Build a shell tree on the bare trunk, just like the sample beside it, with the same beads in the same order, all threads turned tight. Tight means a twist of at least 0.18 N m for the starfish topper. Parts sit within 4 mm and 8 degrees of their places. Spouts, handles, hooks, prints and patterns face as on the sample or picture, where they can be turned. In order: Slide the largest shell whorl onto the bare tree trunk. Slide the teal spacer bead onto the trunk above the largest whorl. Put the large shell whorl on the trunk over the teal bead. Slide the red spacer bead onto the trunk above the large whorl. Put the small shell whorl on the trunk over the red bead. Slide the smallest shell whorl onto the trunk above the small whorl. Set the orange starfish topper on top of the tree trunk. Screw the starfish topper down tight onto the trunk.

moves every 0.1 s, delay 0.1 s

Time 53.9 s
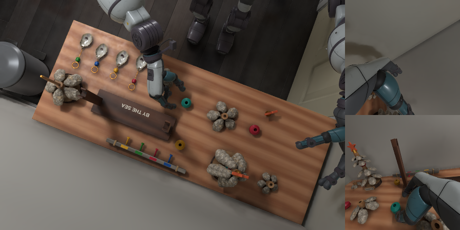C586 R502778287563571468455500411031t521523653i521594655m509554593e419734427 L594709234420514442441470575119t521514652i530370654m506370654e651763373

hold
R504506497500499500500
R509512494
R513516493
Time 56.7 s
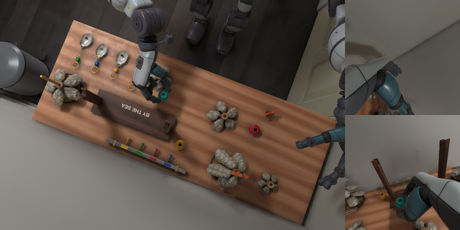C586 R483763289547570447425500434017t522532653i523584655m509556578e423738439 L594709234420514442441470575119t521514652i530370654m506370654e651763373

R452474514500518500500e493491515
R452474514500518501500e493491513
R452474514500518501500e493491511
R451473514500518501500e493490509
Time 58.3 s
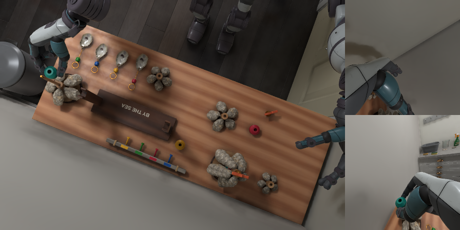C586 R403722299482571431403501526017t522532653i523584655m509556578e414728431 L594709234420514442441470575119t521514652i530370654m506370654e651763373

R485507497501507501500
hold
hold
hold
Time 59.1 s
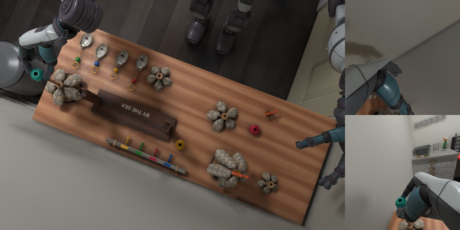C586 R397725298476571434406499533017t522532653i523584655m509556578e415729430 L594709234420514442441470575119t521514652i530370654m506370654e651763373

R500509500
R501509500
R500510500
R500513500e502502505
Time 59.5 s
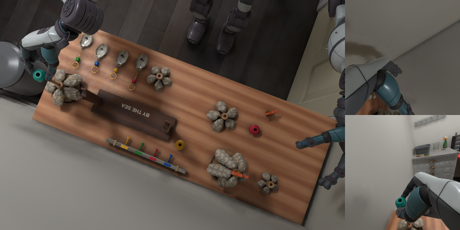C586 R397729298476571434406499533017t522532653i523584655m509556578e416731431 L594709234420514442441470575119t521514652i530370654m506370654e651763373

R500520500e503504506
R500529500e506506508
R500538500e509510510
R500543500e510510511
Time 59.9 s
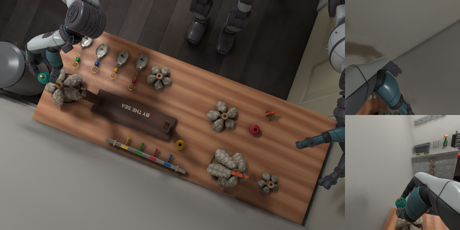C586 R397739298476571434406499533017t522532653i523583655m509556578e418733434 L594709234420514442441470575119t521514652i530370654m506370654e651763373

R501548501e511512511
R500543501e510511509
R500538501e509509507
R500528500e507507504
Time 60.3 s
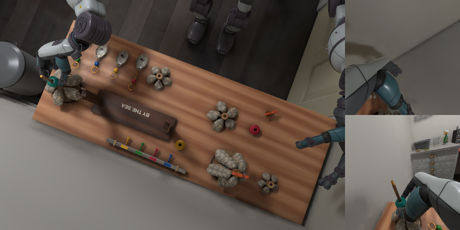C586 R397757298476571434406499533017t522532653i523583655m509556578e422737437 L594709234420514442441470575119t521514652i530370654m506370654e651763373

R500520500t501508498i501492498e506505503
R500511500t500503499i500497499e503503501
R500505500t500499500i500501500e501501501
hold
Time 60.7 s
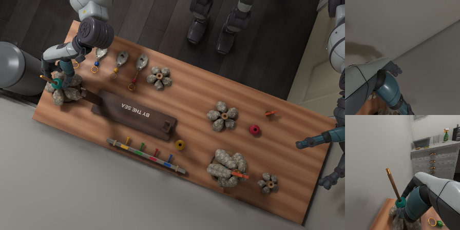C586 R397763298476571434406499533018t522531653i523584655m509556578e424739438 L594709234420514442441470575119t521514652i530370654m506370654e651763373

Rt500499500i500501500
hold
Rt500497500i500503500
R500500500t499494500i499507500m500499504
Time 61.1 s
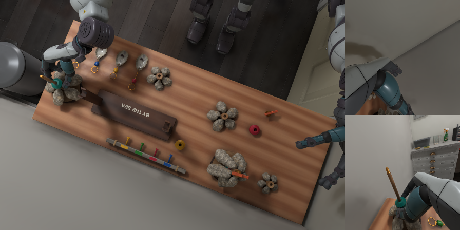C586 R397763298476571434406499533021t522530653i523586655m509556578e424739438 L594709234420514442441470575119t521514652i530370654m506370654e651763373

Rt499493500i499507500m500499507
Rm500500507
Rm499500508
R501500501m499500507
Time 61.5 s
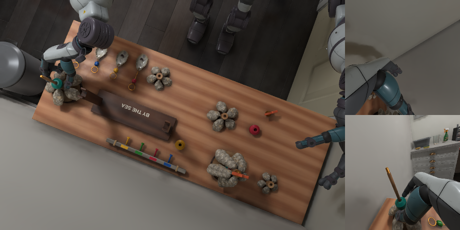C586 R397763298476571434406499533030t521523653i522593655m509555587e424739438 L594709234420514442441470575119t521514652i530370654m506370654e651763373

R505498510499498500500m500500506
R511495521499496500500m500500503
R523492526499494499500e494488532
R536490522498492499500t500502500i500498500e496489528
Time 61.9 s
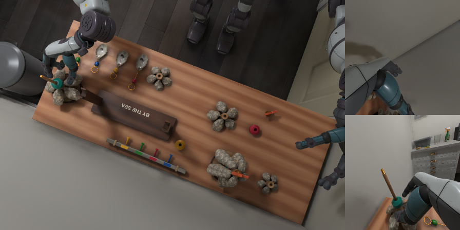C586 R402761305480570432404500529031t521523653i522593655m508554592e422736446 L594709234420514442441470575119t521514652i530370654m506370654e651763373

R546490511498491500500t500505500i500495500e500496517
R551492501499491500500t500505500e505504506
R553492492499491499500t500501500i500498500e508509496
R553492489498490499500t501505499i501495499m500500499e510511491
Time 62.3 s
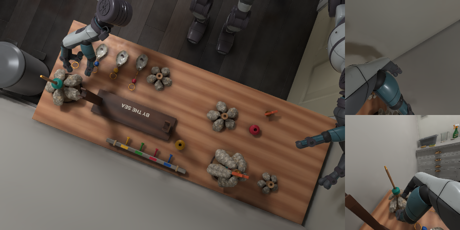C586 R422757307488569428401501517024t521527653i522589655m508554592e424736450 L594709234420514442441470575119t521514652i530370654m506370654e651763373

R553495488498490500500t500502500i500498500m500500501e510513490
R553496488498490500500t500503500i500496500m501500500e512515488
R552496487498490499500t500499500i500501500m500500501e513514487
R552498487498490499500e514515487
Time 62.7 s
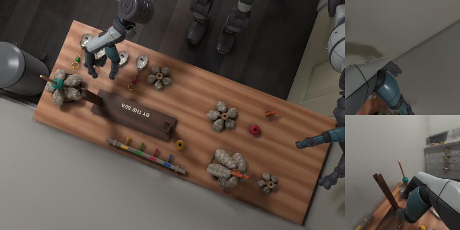C586 R444755302498567426400501503020t522530653i522586655m509554593e429742445 L594709234420514442441470575119t521514652i530370654m506370654e651763373

R552500488498490499500t500499500i500501500e515515486
R553501488498490499500e516515485
R553501488498490499500e517515485
R552502487498490500500e518514485
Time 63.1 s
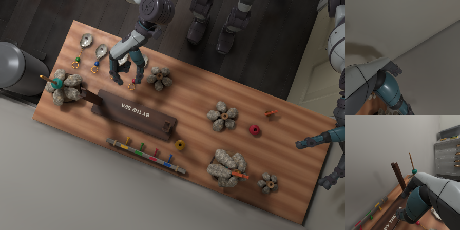C586 R466755297509565425401502490022t521529653i523587655m509554593e436749439 L594709234420514442441470575119t521514652i530370654m506370654e651763373

R552504487498490500500e519514485
R552504487498491499500e519514484
R553506488498490499500e520514485
R552506488498490499500e520513485
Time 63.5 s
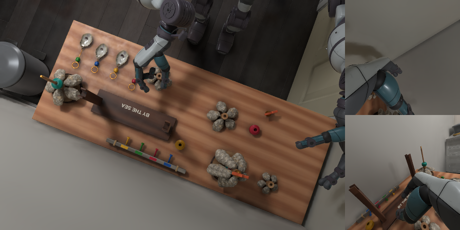C586 R488757292519563425403502477021t521529653i523587655m509554593e444755432 L594709234420514442441470575119t521514652i530370654m506370654e651763373

R552507488498490499500e520512485
R552509488498490499500e520511484
R552511488498490499500e520510485
R551512488498490500500e520509485
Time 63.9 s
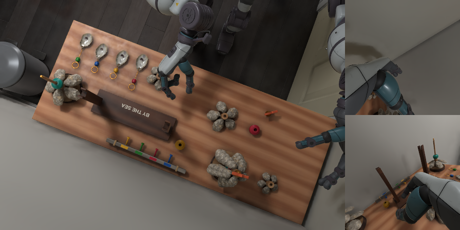C586 R510760288529561427407502464021t521529653i523587655m509554593e453760426 L594709234420514442441470575119t521514652i530370654m506370654e651763373

R550512487498490500500e520509485
R549515487498491499500e520508485
R546517486498491499500e519507485
R542518486498491499500e516505486
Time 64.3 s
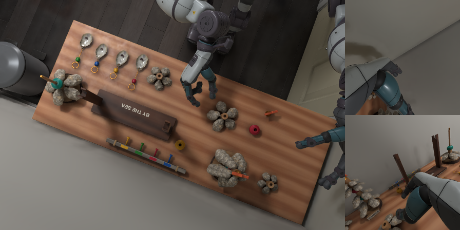C586 R530766283539559429412501453021t521529653i523587655m509554593e461763419 L594709234420514442441470575119t521514652i530370654m506370654e651763373

R531520487499492499500e511504489
R520518488499494500500e506501492
R509513493e502500496
R502505497
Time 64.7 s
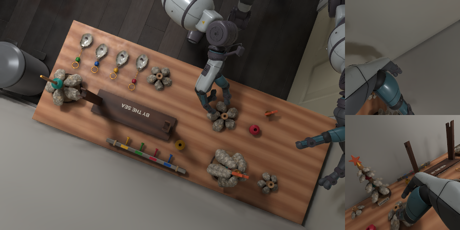C586 R540772278544558432416500445021t521529653i523587655m509554593e465764416 L594709234420514442441470575119t521514652i530370654m506370654e651763373

hold
hold
hold
R503504495
R505508490
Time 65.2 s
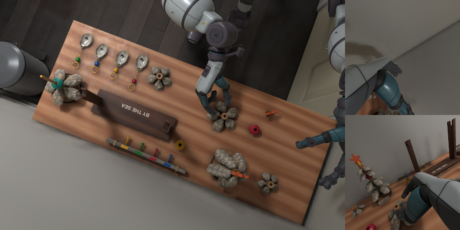C586 R540773278544558432416500445021t521529653i523587655m509554593e465764415 L594709234420514442441470575119t521514652i530370654m506370654e651763373

R507511487500499499500
R508510488t500501500i500499500
R507509489t500505500i500496500
R506508491
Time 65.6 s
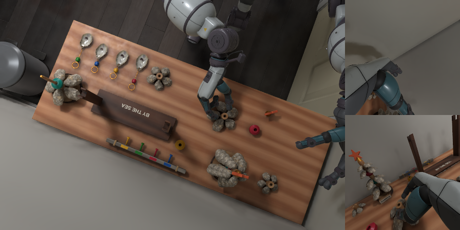C586 R544777273546558432417501444021t521529653i523587655m509554593e469765412 L594709234420514442441470575119t521514652i530370654m506370654e651763373

R504505494t500504500i500495500
Rt500503500i501496500e500499496
Rt500503500i501495500
Rt500503500i501496500
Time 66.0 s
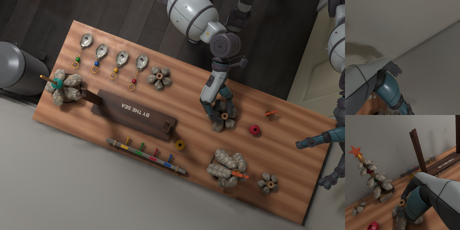C586 R545779271546558432417501445013t522534653i523581655m509554593e470765411 L594709234420514442441470575119t521514652i530370654m506370654e651763373

Rt500504500i500496500
Ri500496500
R500500500t500502499i500497499m500500499
Rt500506498i501493498m500500497
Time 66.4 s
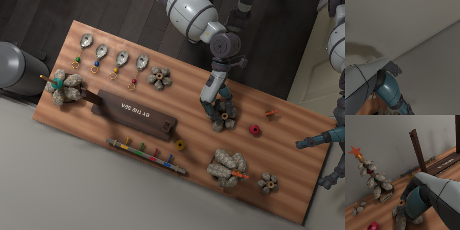C586 R545779271546558432417501445009t522536653i524578655m508554593e470765411 L594709234420514442441470575119t521514652i530370654m506370654e651763373

Rt501511497i502490497m500499496
R498494501500501500500m500500496
R496483502500503500500i501490497m500500496
R489473506500505500500t501511497m500500496e499500500
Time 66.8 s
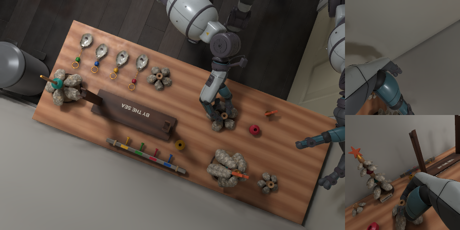C586 R544776271544558431416501446007t522538653i524577655m509554588e470765411 L594709234420514442441470575119t521514652i530370654m506370654e651763373

R478468511500507500500m500500496e493498504
R467468516500508500500m500500496e487497510
R460468519500508500500e484496515
R456471521500509500500m500500496e482496517
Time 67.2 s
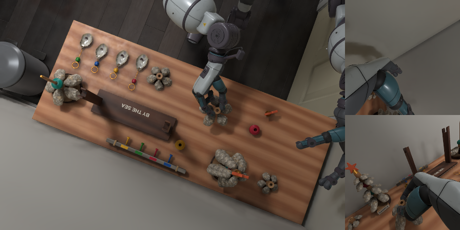C586 R532763277537558427411501455007t522538653i524577654m509554583e466764415 L594709234420514442441470575119t521514652i530370654m506370654e651763373

R455473522500509501500e482495518
R455475522500510501500e482494518
R454474522500510500500m500501498e481493517
R454473521500509500500e481492515
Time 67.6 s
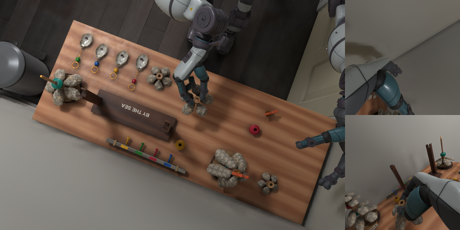C586 R513752285528558423406501467007t522538653i524577654m509555580e458762422 L594709234420514442441470575119t521514652i530370654m506370654e651763373

R453473519501509500500e481492513
R453471516500510501500e482491509
R453470514500510501500e482490506
R453470512500510501500e482490503
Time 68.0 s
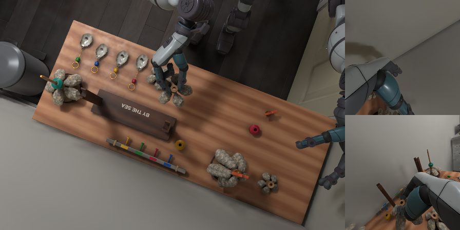C586 R494741292518558420402500479008t522538653i524577654m509555579e450758426 L594709234420514442441470575119t521514652i530370654m506370654e651763373

R453469509500510500500e483490499
R453468507500510500500e483490495
R454467504500509500500e484490492
R454467503501509501500e484489489
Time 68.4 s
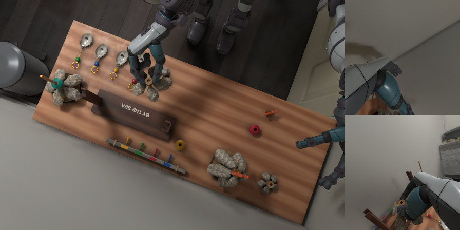C586 R475728295508558419400501491008t522538653i524577654m509555579e442754425 L594709234420514442441470575119t521514652i530370654m506370654e651763373

R454466501500509501500e485488486
R454466501500510500500e485488485
R454467501500510500500e485487485
R453468501500510501500e484486486
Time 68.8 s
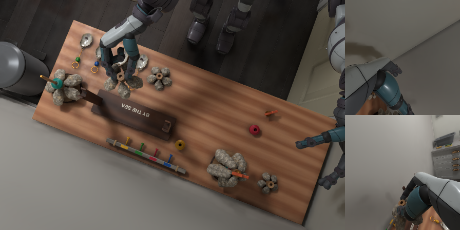C586 R455715295497558419400501504008t522538653i524577654m509555579e436749420 L594709234420514442441470575119t521514652i530370654m506370654e651763373

R451472502500510501500e483486490
R449479502500509500500e484486496
R447484502500509500500e484486502
R445494503500509501500e487488508
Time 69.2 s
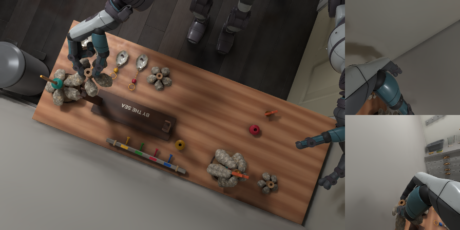C586 R434705296487558420401501516008t522538653i524577654m509555579e429743418 L594709234420514442441470575119t521514652i530370654m506370654e651763373

R445504503500510501500e489492513
R447514504500510501500e492495517
R449520504500510501500e495497518
R453525504500509501500e498499518
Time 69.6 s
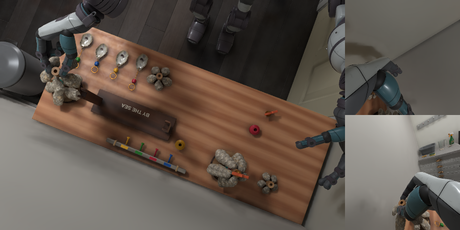C586 R412710297476559422404500529008t522538653i524577654m509555579e426740424 L594709234420514442441470575119t521514652i530370654m506370654e651763373

R458527503500508500500e501501515
R468527502500507500500e503503511
R480524501500506501500e505505507
R491518501500504501500e505505504
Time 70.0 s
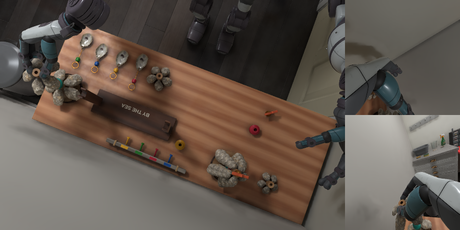C586 R398720297469559425408500538008t522538653i524577654m509555579e426741429 L594709234420514442441470575119t521514652i530370654m506370654e651763373

R498509500
hold
hold
hold
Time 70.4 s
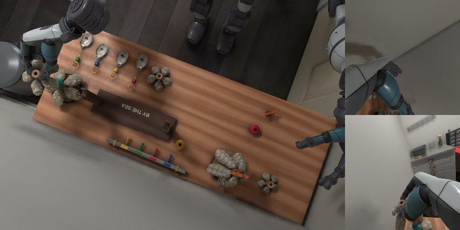C586 R397722297468558426408500540008t522538653i524577654m509555579e427742429 L594709234420514442441470575119t521514652i530370654m506370654e651763373

R500504500
R500507500
R501509500
R501509500
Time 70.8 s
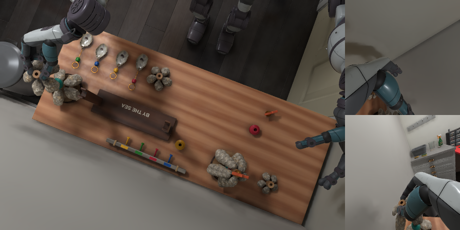C586 R397724297468558426408500540008t522538653i524577654m509555579e428743430 L594709234420514442441470575119t521514652i530370654m506370654e651763373

R500509500
R500509500
R500511500e501501505
R500516500e502502506
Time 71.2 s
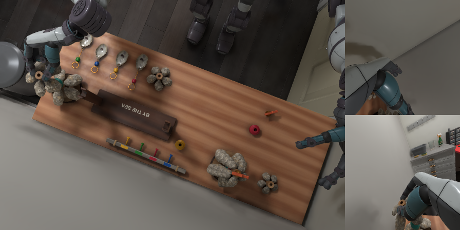C586 R397728297468558426408500540008t522538653i524577654m509555579e429744431 L594709234420514442441470575119t521514652i530370654m506370654e651763373

R500523500e505504508
R500529500e508506510
R500534500e509506511
R500536501e509507511
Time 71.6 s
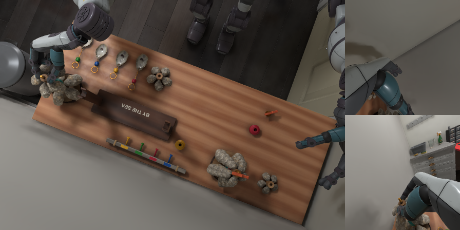C586 R397739297468558425408500540008t522538653i524577654m509555579e432746435 L594709234420514442441470575119t521514652i530370654m506370654e651763373

R500536501e509507510
R500529500e508506507
R500521500e506504505
R501516500t500508498i501492498e504503503
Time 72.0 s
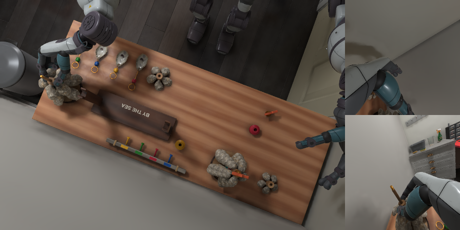C586 R397752297468558425408500540008t522538653i524577654m509555579e435748438 L594709234420514442441470575119t521514652i530370654m506370654e651763373

R500509500t500503499i500497499
R500504500t500499500i500501500
hold
Rt500499500i500501500
R500501500i500501500
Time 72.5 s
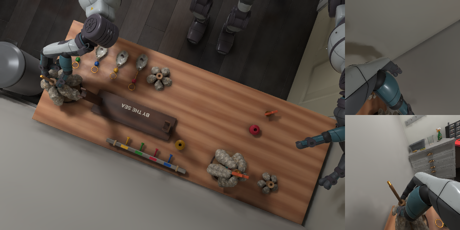C586 R397754297468558426408500540011t522536653i523579655m509555579e435748439 L594709234420514442441470575119t521514652i530370654m506370654e651763373

Rt500497500i500503500
Rt500493500i499507500m500499504
Rt499492500m500499508
Rt499495500m500499510
R501500501t499500500m500500508
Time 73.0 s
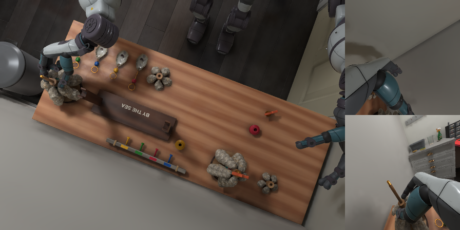C586 R397754297468558426408500540021t521528653i523586655m509554586e435748439 L594709234420514442441470575119t521514652i530370654m506370654e651763373

R506498510500497500500t500498500i499504500m500500503
R513495520500493500500t500494500i499507500m500500503
R526493523500490500500i499507500m500500503e493489536
R539492518500488500500e495490531
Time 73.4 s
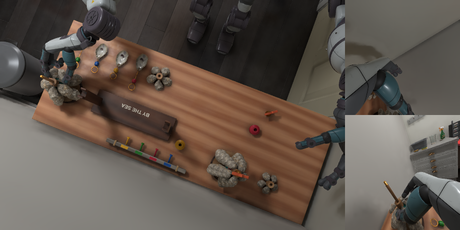C586 R403753303473558423405500532028t521524653i522592655m509554592e434746448 L594709234420514442441470575119t521514652i530370654m506370654e651763373

R549494507500487500500m500501501e499494520
R553495497500487499500e501498510
R554496489500486499500e502502500
R553497485500486499500e503504495
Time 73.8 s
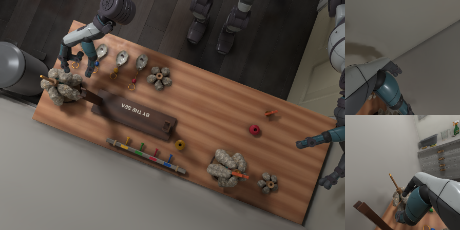C586 R424750304488559420401500515031t521523653i521594655m509554593e434745453 L594709234420514442441470575119t521514652i530370654m506370654e651763373

R552498484499486500500e504505492
R552497483499486500500e504505490
R553501483500485500500e505506489
R552501483500485499500e505507488
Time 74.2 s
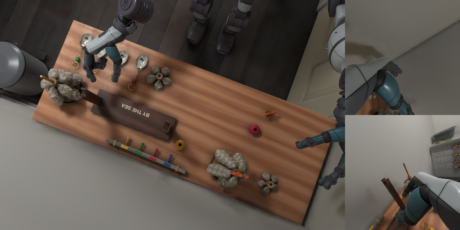C586 R446750298503558419400500496031t521523653i521594655m509555593e436748449 L594709234420514442441470575119t521514652i530370654m506370654e651763373

R552503483500485499500e506507487
R552504483499486499500e506507486
R552505483499486500500e507507485
R552508483500486499500e508507484
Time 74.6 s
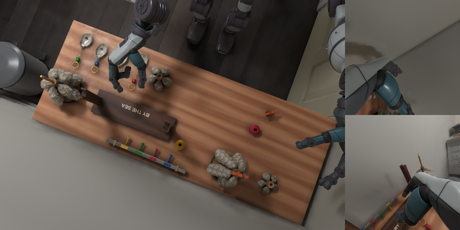C586 R468751291519558421403500477031t521523653i521594655m509555593e439751443 L594709234420514442441470575119t521514652i530370654m506370654e651763373

R552507483500485499500e508507483
R552507483500485499500e507507481
R552509483500485500500e508507480
R551509482500486500500e508507479
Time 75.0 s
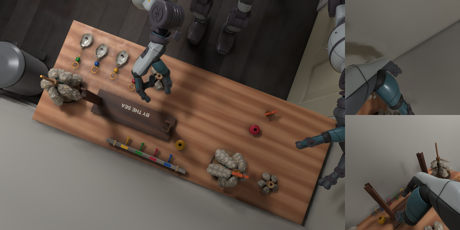C586 R490754285535558426409500458031t521523653i521594655m509555593e443754435 L594709234420514442441470575119t521514652i530370654m506370654e651763373

R551509482499486499500e509506477
R552512483500486499500e509505477
R552512483500485499500e509505476
R551512482500485500500e509504475
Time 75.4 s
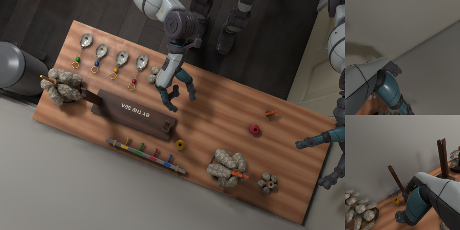C586 R512758279548557434419500441031t521523653i521594655m509555593e448757425 L594709234420514442441470575119t521514652i530370654m506370654e651763373

R550516483500486500500e510504474
R550515482500486500500e510502473
R550517482500486499500e510501472
R550518482500486499500e510501470
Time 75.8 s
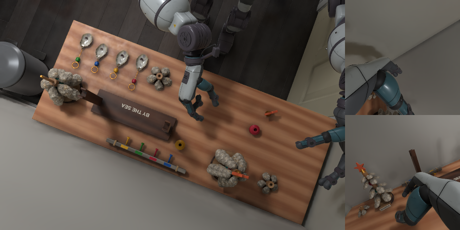C586 R533764272560557445432500426031t521523653i521594655m509555593e453758414 L594709234420514442441470575119t521514652i530370654m506370654e651763373

R549520483500486499500e510501469
R549520482500486500500e511499468
R546521483500486500500e510497468
R542521484500487499500e510496469
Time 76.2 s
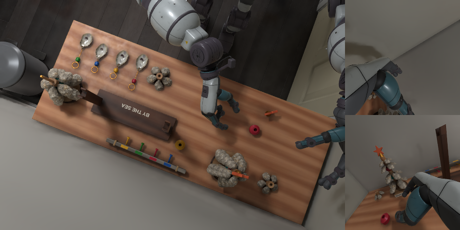C586 R554772266570557457448500415031t521523653i521594655m509555593e458758402 L594709234420514442441470575119t521514652i530370654m506370654e651763373

R532523487500490499500e507496475
R523520489500492500500e505496480
R512513493500495500500
hold
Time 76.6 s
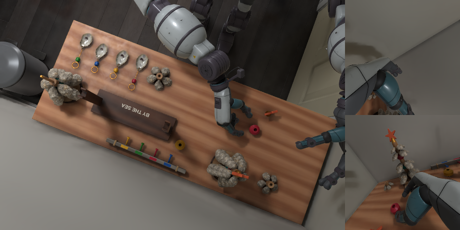C586 R565780263575557466458500409031t521523653i521594655m509555593e460757394 L594709233420514442441470575119t521514652i530370654m506370654e651763373

hold
hold
hold
R506505497
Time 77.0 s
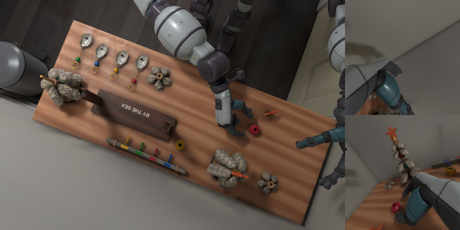C586 R565780263575557466458500409031t521523653i521594655m509555593e460757394 L594709234420514442441470575119t521514652i530370654m506370654e651763373

R512510494
R516513492
R516512492t500501500i500498500
R514511493t500505500i500495500
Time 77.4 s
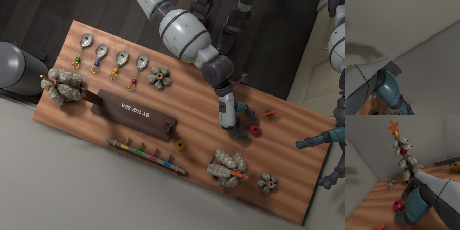C586 R570784260575557466458500409031t521523653i521594655m509555593e466759392 L594709234420514442441470575119t521514652i530370654m506370654e651763373

R512509495e512502494
R507506497i501495500
Rt500503500i501495500
R501501500i501495500
